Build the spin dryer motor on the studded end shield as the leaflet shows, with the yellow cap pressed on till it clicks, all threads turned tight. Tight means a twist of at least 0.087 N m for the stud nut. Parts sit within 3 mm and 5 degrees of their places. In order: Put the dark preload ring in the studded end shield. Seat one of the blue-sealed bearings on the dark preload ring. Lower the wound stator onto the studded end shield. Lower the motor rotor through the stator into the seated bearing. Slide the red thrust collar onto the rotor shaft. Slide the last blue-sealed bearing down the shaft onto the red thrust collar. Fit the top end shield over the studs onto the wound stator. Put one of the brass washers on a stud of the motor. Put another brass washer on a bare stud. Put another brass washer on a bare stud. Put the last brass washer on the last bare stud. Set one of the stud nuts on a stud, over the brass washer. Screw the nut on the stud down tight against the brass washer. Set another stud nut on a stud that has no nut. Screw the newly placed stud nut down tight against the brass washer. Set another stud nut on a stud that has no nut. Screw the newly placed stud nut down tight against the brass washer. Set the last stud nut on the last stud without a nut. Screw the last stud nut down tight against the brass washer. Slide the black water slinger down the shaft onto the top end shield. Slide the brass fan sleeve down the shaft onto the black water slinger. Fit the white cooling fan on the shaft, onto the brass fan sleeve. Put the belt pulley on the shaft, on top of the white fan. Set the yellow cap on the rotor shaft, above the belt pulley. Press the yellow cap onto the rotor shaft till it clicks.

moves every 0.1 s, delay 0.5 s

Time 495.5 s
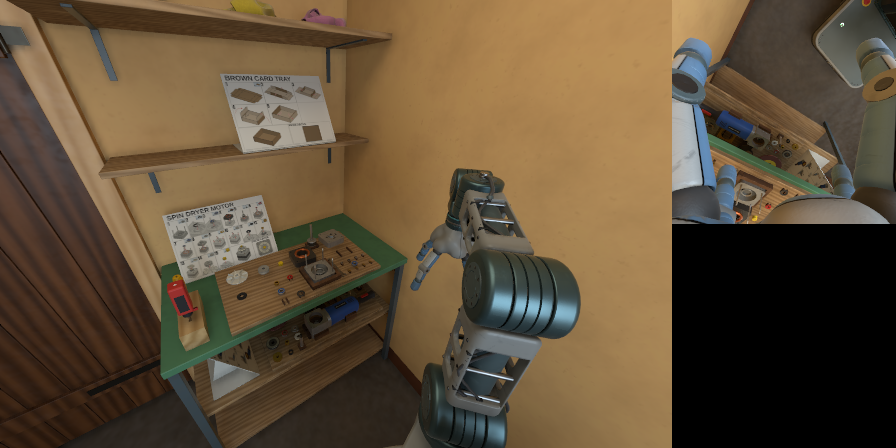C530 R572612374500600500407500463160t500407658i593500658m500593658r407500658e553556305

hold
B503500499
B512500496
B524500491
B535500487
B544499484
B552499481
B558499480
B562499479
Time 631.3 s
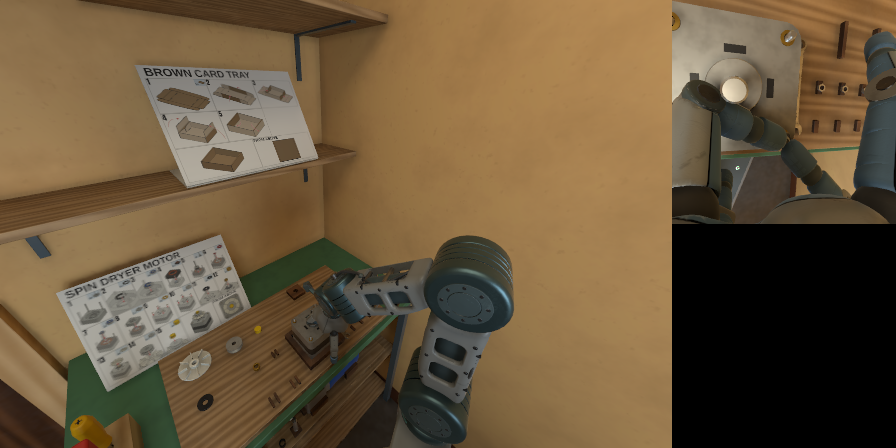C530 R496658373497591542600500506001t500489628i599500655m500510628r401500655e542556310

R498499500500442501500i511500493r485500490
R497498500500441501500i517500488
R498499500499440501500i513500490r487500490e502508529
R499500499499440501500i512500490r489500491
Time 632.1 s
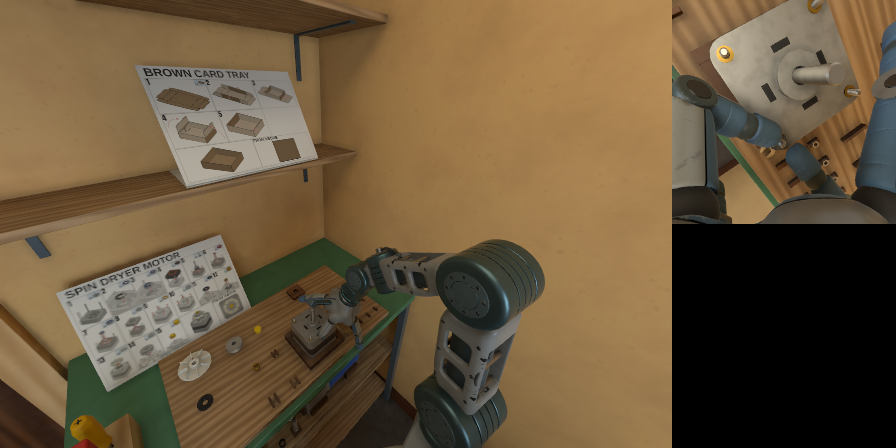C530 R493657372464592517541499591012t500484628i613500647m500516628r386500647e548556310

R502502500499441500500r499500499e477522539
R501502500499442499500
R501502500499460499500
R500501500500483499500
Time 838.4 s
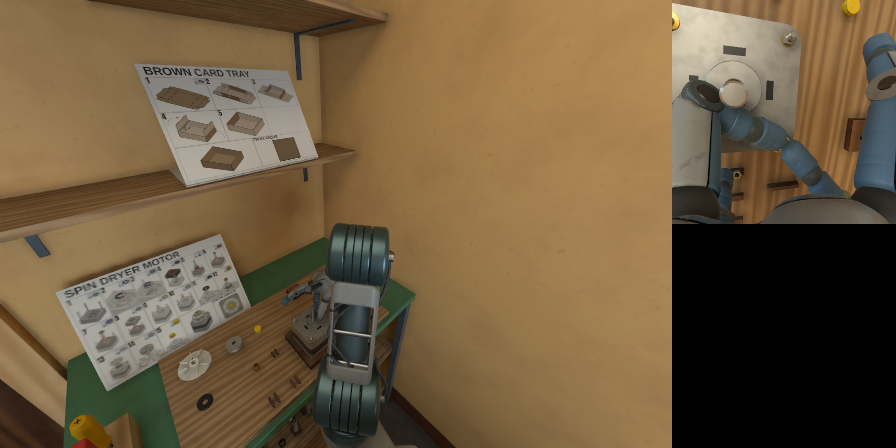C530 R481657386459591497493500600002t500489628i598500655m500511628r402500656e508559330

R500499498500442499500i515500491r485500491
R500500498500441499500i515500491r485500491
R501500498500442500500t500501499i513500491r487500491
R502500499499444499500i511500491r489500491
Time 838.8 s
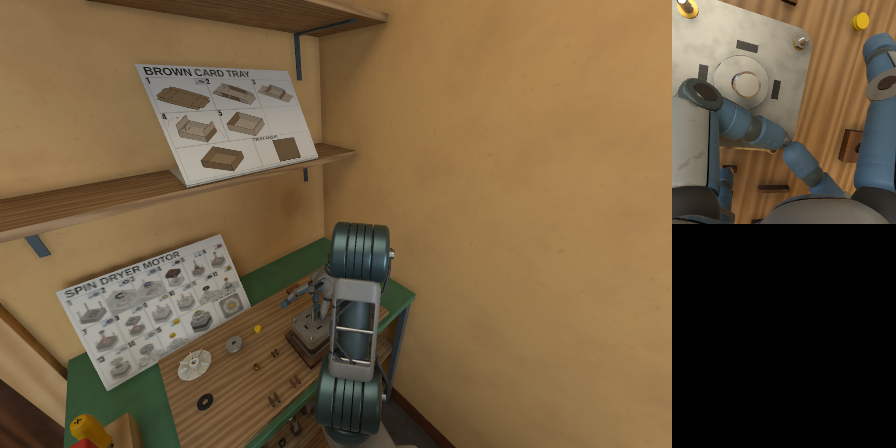C530 R480657386461591490475500597007t500487628i598500655m500513628r402500656e509561334

R501500500500449499500
R500500500500454499500i505500496r495500496e487499495
R501499500501456499500e485500492
R500500501501457499500e482503490
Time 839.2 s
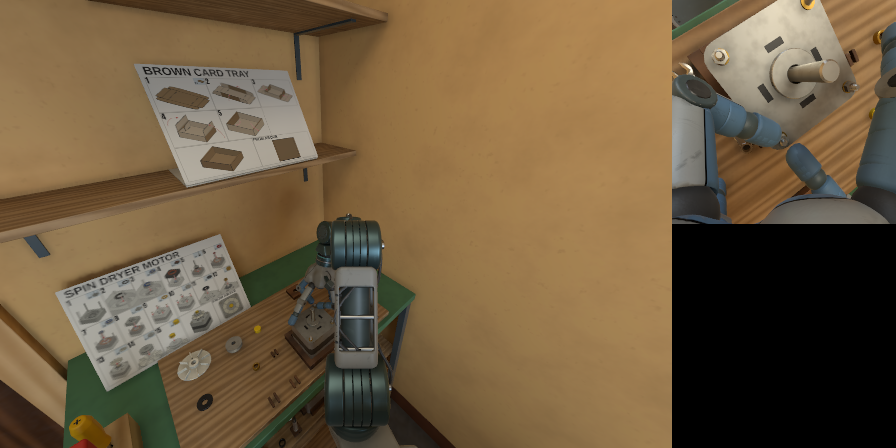C530 R481657384482592465411500545013t500484628i612500648m500516628r388500648e507567347

R500500501501458499500
R500501501502455499500
R500501500502448499500
R500501500502453498500
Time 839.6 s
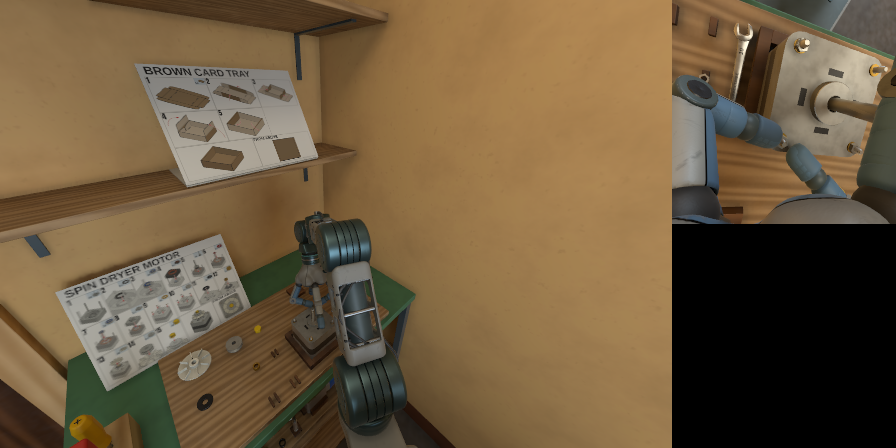C530 R483657384508591460403499478012t500485627i622500640m500516628r378500640e501569349

R500500500501475498500
R501500501501493498500
hold
hold
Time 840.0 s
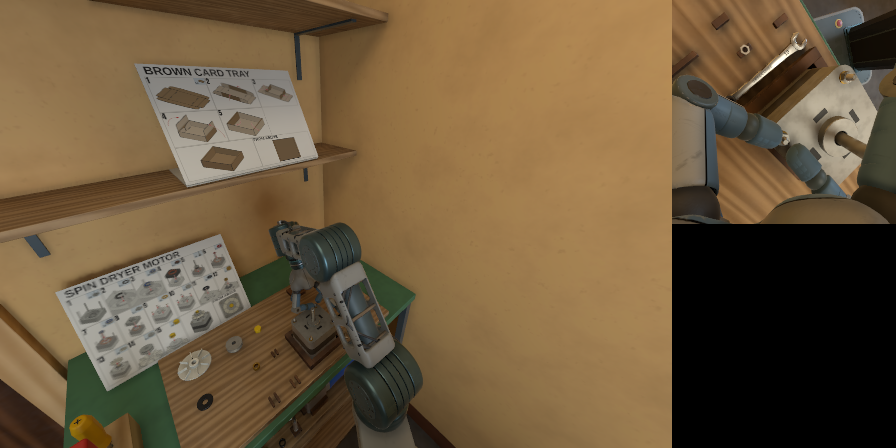C530 R483657385532592476443498418012t500485627i624500639m500516628r376500639e494570345

Rt500505500m500495499
R501500500500501500500
Rt500505500m500495500
R500500500500502500500t500505500m500495500
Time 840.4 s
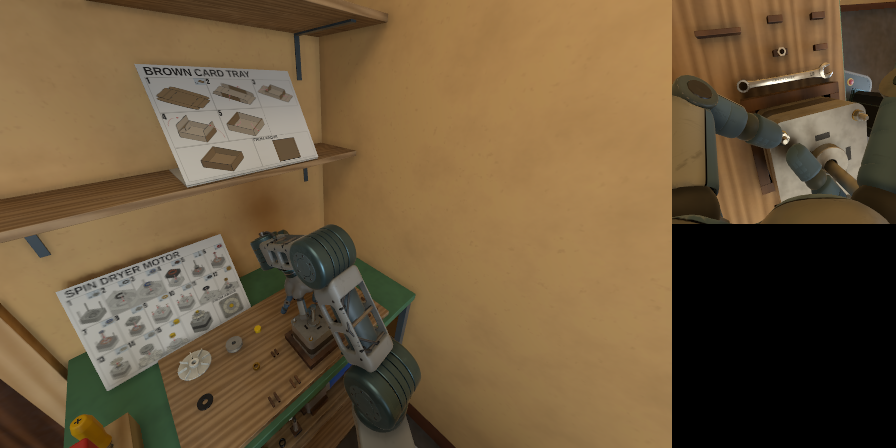C530 R483657386540591493483500402012t500485627i624500639m500516628r376500638e492568340

R500500500500512500500t500500499m500495500
R500501499500523500500t500501498m500498497
R501501499500534500500t500504495i497500502m500495493r503500502
R501501500500541500500t500507494i494500505m500492491r506500505
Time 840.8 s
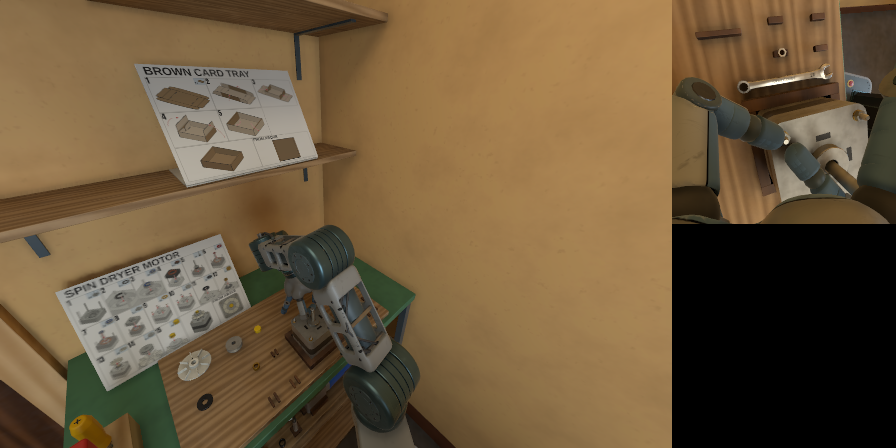C530 R483657386540591493482500402006t500488627i624500639m500513627r376500638e492568340

R501500500500543500500i493500506r507500506e517499514
R500500500500543501500i493500505r507500505
R500500500500543501500i493500505r507500505e518493508
R500500500500544501500i493500505r507500505e519497507
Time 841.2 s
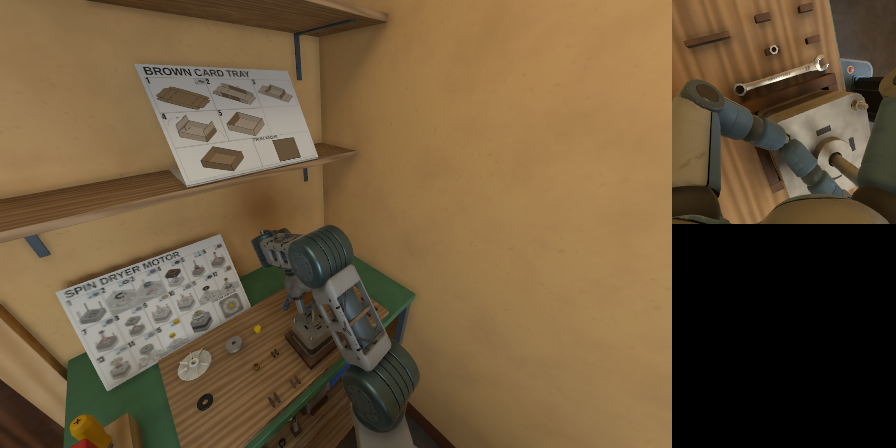C530 R483657386538591486465500406003t500488628i624500639m500510629r376500638e491570342

R500500500500546501500i493500505r507500505e520499507
R500500499500548502500i493500505r507500505
R500500499500553502500i493500504r507500504
R500500499500558502500i493500504r507500504
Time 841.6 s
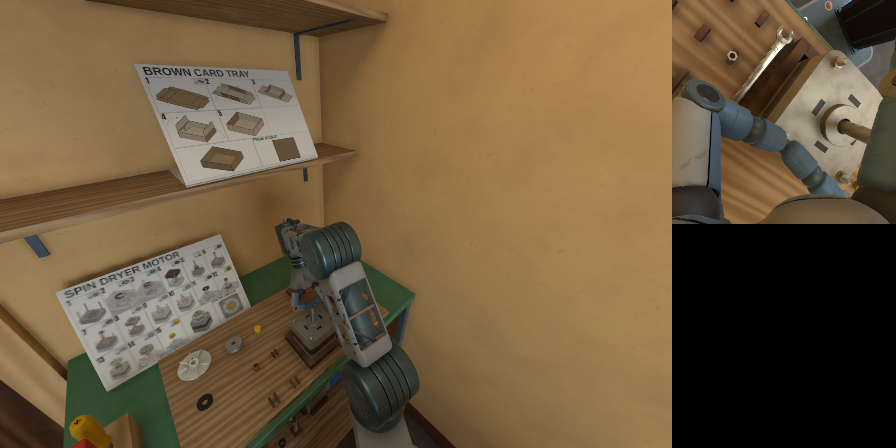C530 R483657385524591467417501444002t500490627i617500644m500510627r383500644e496570348

R500500499500559502500i493500504r507500504
R499500500500559501500i493500504m500492492r507500504
R499500500500560501500
R499500500500556501500
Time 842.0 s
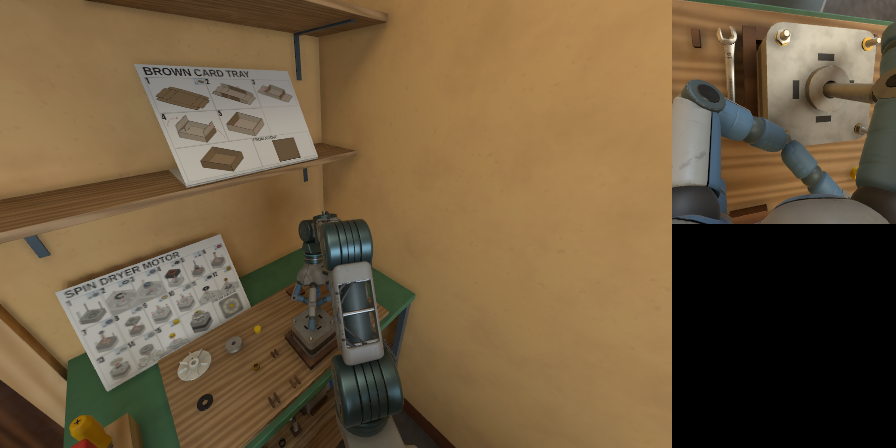C530 R482658385498592460400501509002t500490627i609500650m500510627r391500650e503569350

R500500500500534501500
hold
R500500500500501500500
hold
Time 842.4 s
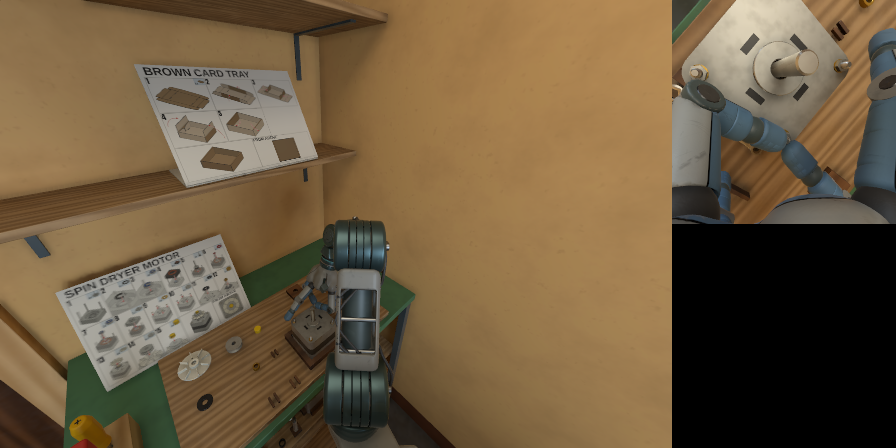C530 R481658385470592474434500575002t500490627i602500654m500511627r398500654e509564341

Rt500504497m500494494
Rt500501499m500498498
R499500500500497500500t500499500m500501500
R499500500500487500500t500496500m500503500
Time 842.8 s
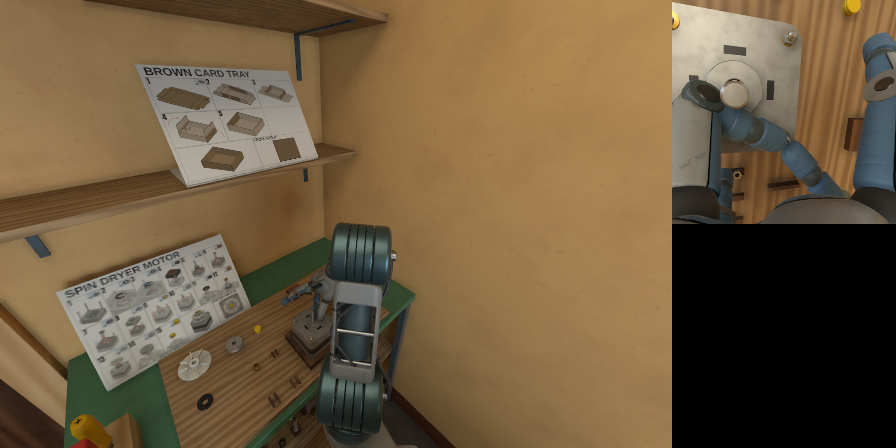C530 R481658386459591498493499600002t500490627i598500656m500511627r402500656e508559330

R499500500500475500500t500495500m500505500
R499499499500460500500m500504500
R500499498499448499500i513500493r487500493
R500499498499442499500i515500491r485500491
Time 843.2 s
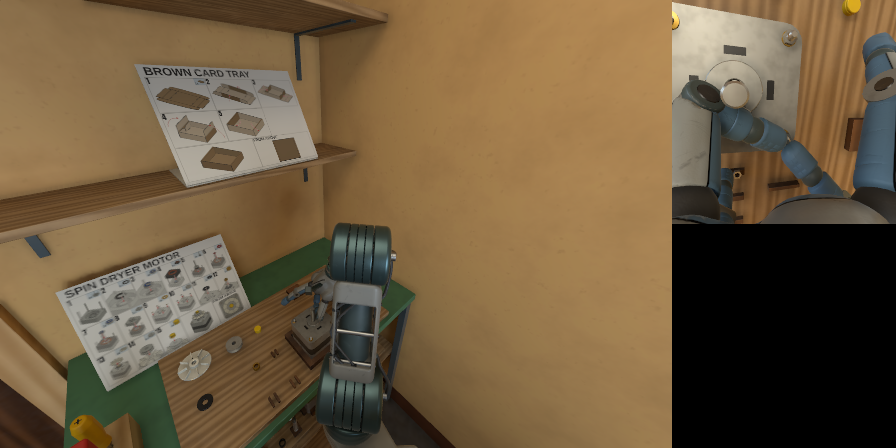C530 R481658386460591498493499600002t500490627i598500656m500511627r402500656e508559330

R500500498500441500500i515500491r485500491
R501500498500442500500i515500488r485500488
R501500499500444499500
R501500500500449499500i509500492r491500492
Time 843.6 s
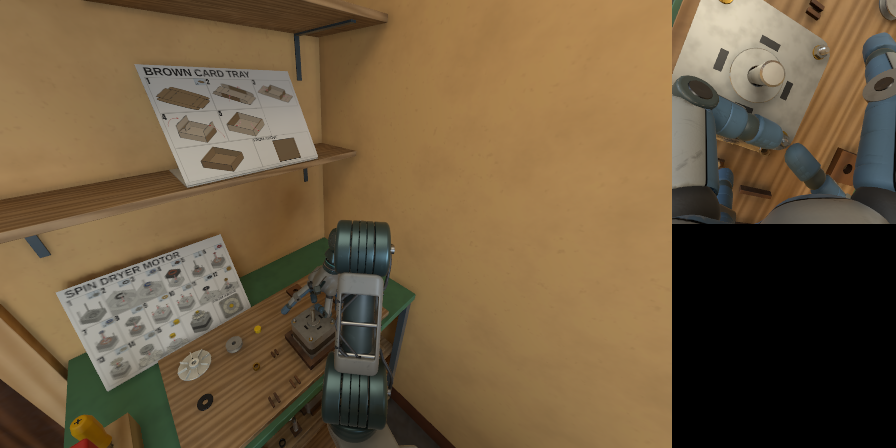C530 R480657386463591484458499591010t500485627i598500656m500515627r402500656e510562338

R501499500500454499500e488501496
R501499501501456499500e485502492
R500500501501458499500
R500501501501459499500i501500499r499500499e483508491
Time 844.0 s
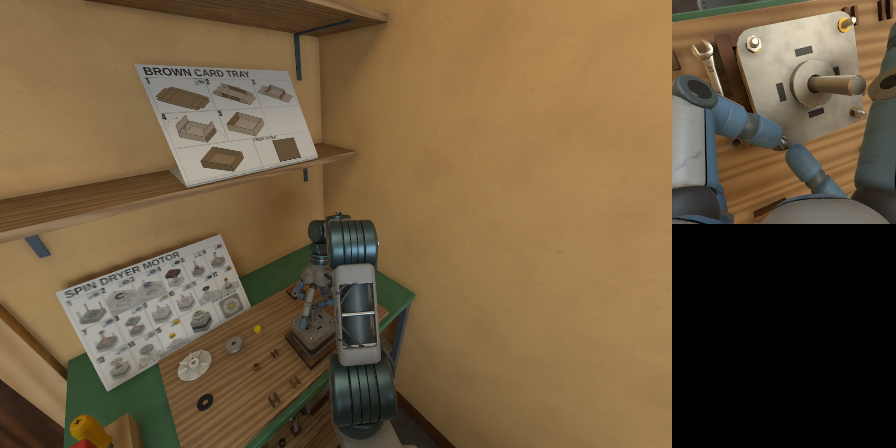C530 R482657384494592460401500515012t500485627i617500644m500515627r383500644e506568349

R501501500501456499500
R499501499502449498500
R500501500502452498500
R502500501501473498500
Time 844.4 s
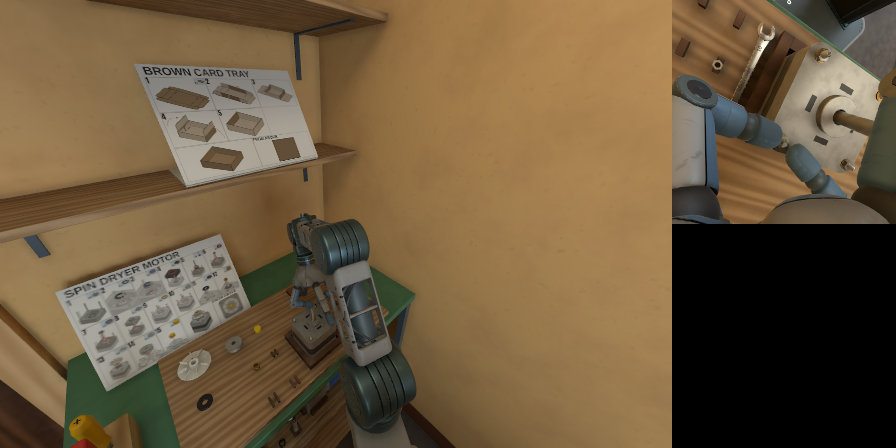C530 R483657385520591465415499448012t500485627i623500639m500515627r377500639e500569349

R501500501
R500501501501499499500
R500500500
hold
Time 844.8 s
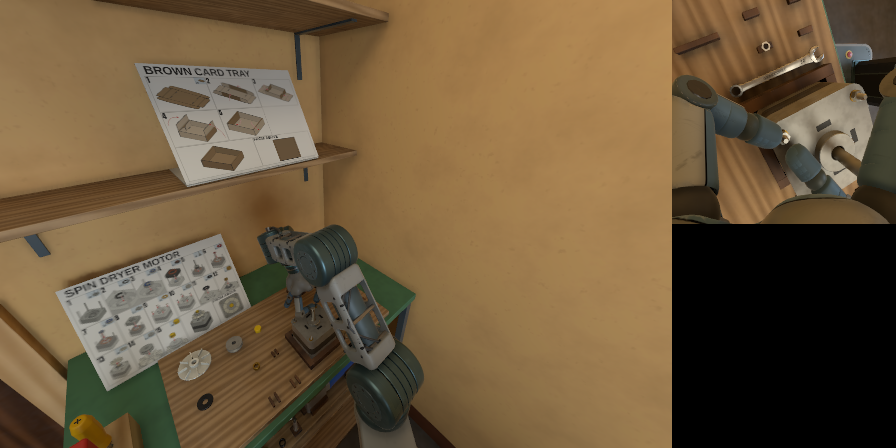C530 R483657385536592483460499409012t500485627i624500638m500515627r376500638e494570343

Rt500505500m500495500
R500500500500501500500
Rt500505500
Rt500505500m500495500
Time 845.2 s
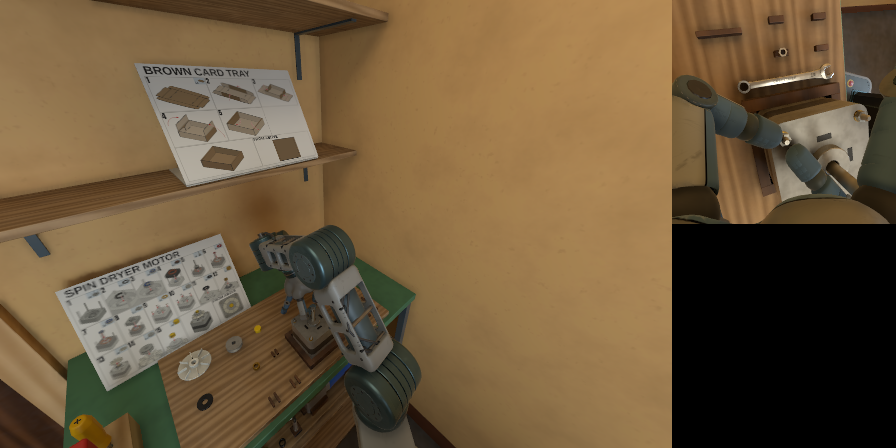C530 R483657386540591493483500401012t500485627i624500638m500515627r376500638e492568340

R500500500500504500500t500500501m500498500
R501500499500515500500t500501498i499500500m500497497r501500501
R501501499500527500500t500504495i496500503m500494493r504500503
R500501500500538500500t500506494i493500506m500491491r507500506
